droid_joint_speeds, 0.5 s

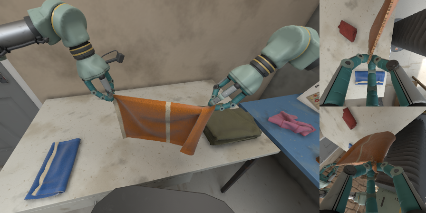R joints 93 48 -75 99 -87 97 -1, 470 -135 1119, -11 61 -79, -91 -37 -16, 1, tips 0 -5 146, 5 11 147, -8 -1 146. L joints 114 50 -96 102 -97 107 -110, 470 226 1119, -2 -24 -97, -61 -76 20, 0, tips 0 3 148, 9 -10 148, -4 -5 148. Torso joints 377. Base. Head 6 42. Camera 109 9 1418, 74 8 -67, 10 -99 0

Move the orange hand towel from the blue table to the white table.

[-0.01, 0.00, 0.01, 0.01, 0.00, 0.00, 0.00, 0.74, 0.000, 0.000, 0.000, 0.000, 0.000, 0.000, 0.000, 0.000, 0.000, -0.01, 0.00, 0.01, -0.01, -0.01, 0.00, -0.01, 0.70, 0.000, 0.000, 0.000, 0.000, 0.000, 0.000, 0.000, 0.000, 0.000, -0.081, 0.000, 0.000, 0.000, 0.00, 0.00]
